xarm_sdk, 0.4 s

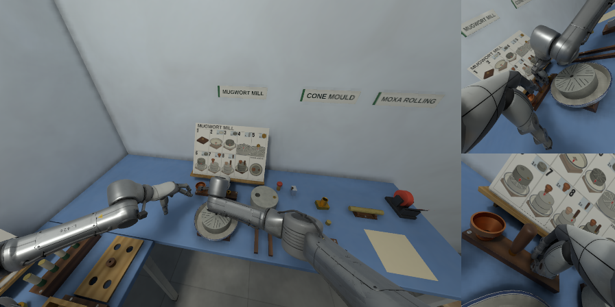R 701 156 39, 13 1 -99, 99 0 13, 5, tips 17 40 134, 25 62 135, 7 61 135, -11 43 70. L 516 310 145, 17 -13 -98, -80 56 -22, 104, tips 9 10 133, 25 -110 136, 7 -113 135, -11 -44 71. Base. Camera 142 18 717, 80 13 -59, 16 -99 0
right.set_servo_cartesian([700.6, 156.2, 38.7, 172.8, -0.4, 90.0])
right.set_gripper_position(43)
right.move_thumb(16.8, 39.9, 134.2)
right.move_index(25.4, 61.9, 135.2)
right.move_middle(6.9, 60.8, 135.0)
right.move_ring(-10.7, 43.4, 70.1)
left.set_servo_cartesian([516.2, 310.1, 145.3, -167.5, -0.4, -125.1])
left.set_gripper_position(850)
left.move_thumb(8.8, 10.0, 133.1)
left.move_index(25.4, -110.1, 135.6)
left.move_middle(6.9, -112.7, 135.2)
left.move_ring(-10.7, -43.6, 71.2)
base.move(0.0, 0.0, 0.0)

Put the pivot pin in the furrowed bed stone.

right.set_servo_cartesian([700.9, 156.1, 54.5, 172.8, -0.4, 90.0])
right.set_gripper_position(0)
right.move_thumb(17.7, 48.3, 131.4)
right.move_index(24.2, 56.7, 133.0)
right.move_middle(5.9, 55.5, 132.8)
right.move_ring(-10.7, 43.3, 65.9)
left.set_gripper_position(847)
left.move_thumb(9.1, 10.0, 133.1)
left.move_index(25.7, -113.3, 134.2)
left.move_middle(6.2, -112.0, 135.1)
left.move_ring(-10.7, -43.7, 71.1)
